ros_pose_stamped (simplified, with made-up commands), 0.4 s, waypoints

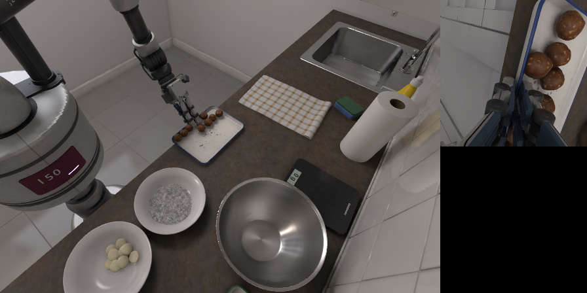R 260 437 13, 66 0 -75, 75 -1 66, 6. Camera 686 27 663, -34 48 -81, 78 62 4
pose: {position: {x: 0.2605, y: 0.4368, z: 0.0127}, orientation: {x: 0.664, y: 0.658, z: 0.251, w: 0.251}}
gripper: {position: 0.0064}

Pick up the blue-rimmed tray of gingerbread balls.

pose: {position: {x: 0.2593, y: 0.4371, z: 0.0142}, orientation: {x: 0.654, y: 0.655, z: 0.268, w: 0.268}}
gripper: {position: 0.0000}
